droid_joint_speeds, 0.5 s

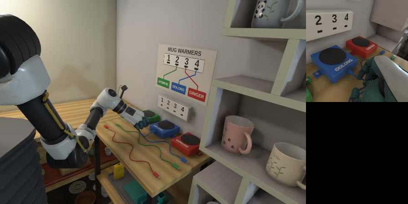R joints 19 8 86 -44 -95 117, 476 -433 53, 37 -32 -87, -45 -88 13, 9, tips 18 30 106, 18 64 108, 6 44 74, -10 40 66, -21 39 60. Torso joints 297. Base. Camera -296 -460 472, 94 -2 -35, 1 -100 8

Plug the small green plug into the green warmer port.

[-0.17, 0.00, 0.32, 0.25, 0.34, -0.53, 0.91, 0.000, 0.000, 0.000, 0.000, 0.000, 0.000, 0.000, 0.000, 0.000, 0.000, 0.000, 0.000, 0.000, 0.000, 0.000, 0.000, 0.000, 0.000, 0.000]
